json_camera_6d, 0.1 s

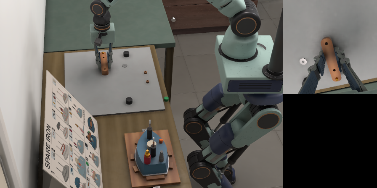R -155 -128 1905, -1 75 67, -99 8 -10, 27. Base. Camera 1988, 1 -75 -66
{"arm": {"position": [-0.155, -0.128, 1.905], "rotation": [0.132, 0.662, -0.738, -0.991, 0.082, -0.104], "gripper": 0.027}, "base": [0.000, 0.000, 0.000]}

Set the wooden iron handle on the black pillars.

{"arm": {"position": [-0.155, -0.132, 1.902], "rotation": [0.132, 0.662, -0.738, -0.991, 0.081, -0.104], "gripper": 0.015}, "base": [0.000, 0.000, 0.000]}
